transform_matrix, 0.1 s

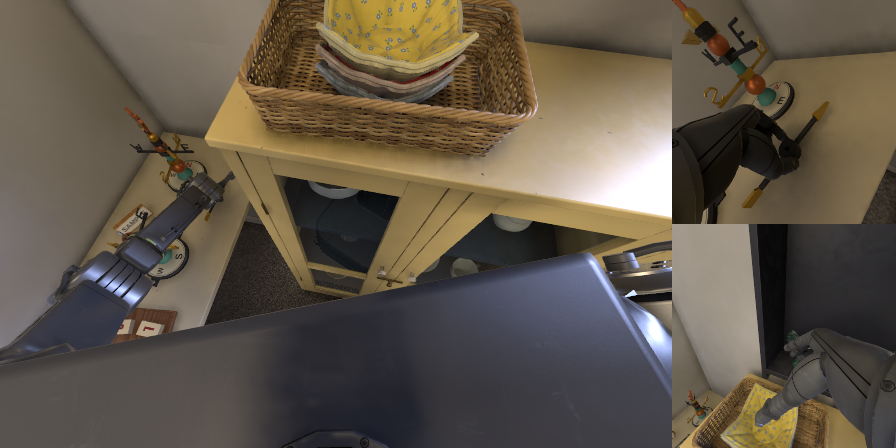R 396 -190 814, 31 59 -74, 94 -30 16, 81, tips 13 -10 103, 18 89 104, 3 90 105, -11 90 102, -24 88 86. L 594 271 31, 9 -10 -99, -73 -68 0, 10, tips 12 -23 104, 15 -54 105, 5 -37 56, -8 -33 51, -18 -33 46. Base. Camera 113 -12 750, 41 -8 -91, -19 -98 0
right matrix: 0.129 0.942 0.311 0.396 0.749 -0.297 0.592 -0.190 0.650 0.157 -0.744 0.814; gripper: 0.081; thumb: 0.013 -0.010 0.103; index: 0.018 0.089 0.104; middle: 0.003 0.090 0.105; ring: -0.011 0.090 0.102; little: -0.024 0.088 0.086
left matrix: 0.677 -0.730 0.091 0.594 -0.723 -0.683 -0.098 0.271 0.134 0.001 -0.991 0.031; gripper: 0.010; thumb: 0.012 -0.023 0.104; index: 0.015 -0.054 0.105; middle: 0.005 -0.037 0.056; ring: -0.008 -0.033 0.051; little: -0.018 -0.033 0.046
base: 0.000 0.000 0.000

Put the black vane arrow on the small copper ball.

right matrix: 0.129 0.942 0.311 0.395 0.750 -0.298 0.591 -0.189 0.649 0.157 -0.744 0.814
left matrix: 0.612 -0.787 0.081 0.594 -0.780 -0.617 -0.106 0.272 0.133 0.001 -0.991 0.091; gripper: 0.000; thumb: 0.015 -0.040 0.098; index: 0.016 -0.037 0.099; middle: 0.005 -0.037 0.054; ring: -0.008 -0.033 0.049; little: -0.018 -0.033 0.044
